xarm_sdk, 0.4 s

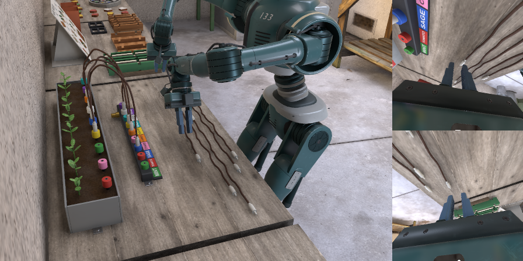R 386 -303 133, -1 -44 -90, 99 -14 6, 19. L 406 116 83, 6 49 -87, -97 -19 -17, 19. Base. Camera 729 1196 744, -27 -82 -51, -95 31 0
right.set_servo_cartesian([385.6, -302.8, 132.9, 176.1, 26.1, 80.2])
right.set_gripper_position(144)
left.set_servo_cartesian([406.3, 116.5, 82.9, -168.8, 27.5, -73.9])
left.set_gripper_position(144)
base.move(0.0, 0.0, 0.0)

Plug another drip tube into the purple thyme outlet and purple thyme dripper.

right.set_servo_cartesian([351.9, -329.8, 91.0, 178.7, 40.6, 84.6])
left.set_servo_cartesian([386.6, 138.6, 66.3, -176.0, 41.3, -86.9])
base.move(-0.1, 0.0, 0.0)
